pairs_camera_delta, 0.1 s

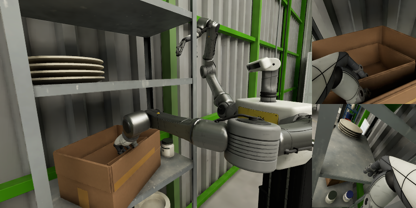R 205 -314 985, -2 100 7, -97 0 -26, 104, tips 9 -10 133, 25 112 135, 7 113 135, -11 113 131. L -111 223 709, 25 82 52, 89 2 -46, 5, tips 16 -35 134, 25 -56 134, 6 -55 135, -11 -54 131. Camera 479, -4 -99 -16

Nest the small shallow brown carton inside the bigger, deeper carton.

R: position x=+0 y=+0 z=+0 rotation rx=-0.1 ry=+0.0 rz=+0.0 | L: position x=-1 y=+21 z=+4 rotation rx=-2.0 ry=+1.5 rz=-2.6 grip=-5 thumb thumb_x=-5 thumb_y=-19 thumb_z=-7 index index_x=-3 index_y=+8 index_z=-3 middle middle_x=+0 middle_y=+3 middle_z=-1 ring ring_x=+0 ring_y=+1 ring_z=+0
